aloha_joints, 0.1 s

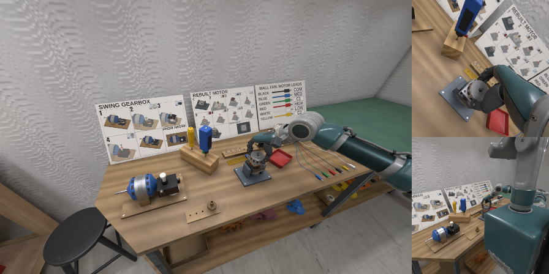R joints 82 79 -76 111 87 -60 6, 516 -295 960, 1 0 -100, 90 43 1, 49, tips 16 15 124, 23 79 126, 6 79 126, -10 43 56, -22 42 51. Torso joints 625. Base. Head -9 36. Camera 139 -19 1362, 80 -12 -59, -16 -99 0
[1.436, 1.386, -1.323, 1.930, 1.511, -1.039, 0.107, 0.51, 0.016, 0.015, 0.124, 0.023, 0.079, 0.126, 0.006, 0.079, 0.126, -0.010, 0.043, 0.056, -0.022, 0.042, 0.051, 0.625, 0.000, 0.000, 0.000, -0.157, 0.628]

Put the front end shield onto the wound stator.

[1.426, 1.387, -1.327, 1.930, 1.505, -1.026, 0.108, 0.36, 0.017, 0.028, 0.122, 0.023, 0.073, 0.125, 0.006, 0.071, 0.124, -0.011, 0.043, 0.055, -0.022, 0.042, 0.050, 0.625, 0.000, 0.000, 0.000, -0.157, 0.628]
